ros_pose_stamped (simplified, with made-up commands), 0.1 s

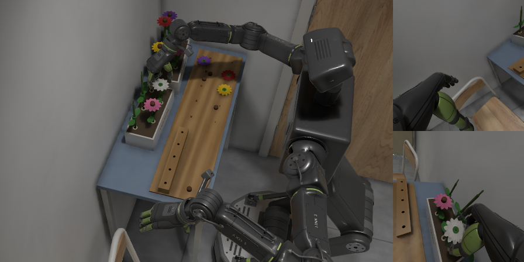R 591 -168 948, -10 10 -99, 73 69 -1, 41, tips 15 8 124, 15 85 125, 6 45 64, -10 41 57, -22 41 52. L 382 448 1071, 0 0 -100, -100 0 0, 96, tips 15 12 123, 21 -106 124, 4 -106 125, -13 -107 122, -28 -104 102. Base. Camera 221 992 2254, 11 -60 -80, -97 -25 5
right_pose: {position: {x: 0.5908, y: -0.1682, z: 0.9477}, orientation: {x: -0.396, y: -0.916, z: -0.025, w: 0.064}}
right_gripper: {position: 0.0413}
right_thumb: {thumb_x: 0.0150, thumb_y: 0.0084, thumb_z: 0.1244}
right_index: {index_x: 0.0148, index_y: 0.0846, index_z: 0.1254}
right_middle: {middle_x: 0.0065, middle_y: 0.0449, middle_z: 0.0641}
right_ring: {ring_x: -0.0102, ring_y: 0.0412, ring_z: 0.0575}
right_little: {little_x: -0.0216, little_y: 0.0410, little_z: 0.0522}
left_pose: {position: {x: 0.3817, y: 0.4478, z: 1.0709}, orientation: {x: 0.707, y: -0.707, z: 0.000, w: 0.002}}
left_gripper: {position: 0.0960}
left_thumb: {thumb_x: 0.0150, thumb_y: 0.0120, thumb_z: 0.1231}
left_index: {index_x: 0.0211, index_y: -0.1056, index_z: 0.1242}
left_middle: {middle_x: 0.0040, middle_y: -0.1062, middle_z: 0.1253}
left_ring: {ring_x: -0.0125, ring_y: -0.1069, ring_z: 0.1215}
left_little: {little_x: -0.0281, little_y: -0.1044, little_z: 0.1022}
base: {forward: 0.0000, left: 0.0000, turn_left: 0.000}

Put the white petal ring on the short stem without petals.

right_pose: {position: {x: 0.5906, y: -0.1679, z: 0.9417}, orientation: {x: -0.396, y: -0.916, z: -0.025, w: 0.064}}
right_gripper: {position: 0.0265}
right_thumb: {thumb_x: 0.0150, thumb_y: 0.0144, thumb_z: 0.1244}
right_index: {index_x: 0.0148, index_y: 0.0786, index_z: 0.1254}
right_middle: {middle_x: 0.0065, middle_y: 0.0450, middle_z: 0.0640}
right_ring: {ring_x: -0.0104, ring_y: 0.0414, ring_z: 0.0573}
right_little: {little_x: -0.0211, little_y: 0.0408, little_z: 0.0525}
left_pose: {position: {x: 0.3817, y: 0.4477, z: 1.0710}, orientation: {x: 0.707, y: -0.707, z: 0.000, w: 0.002}}
base: {forward: -0.0001, left: 0.0000, turn_left: 0.000}
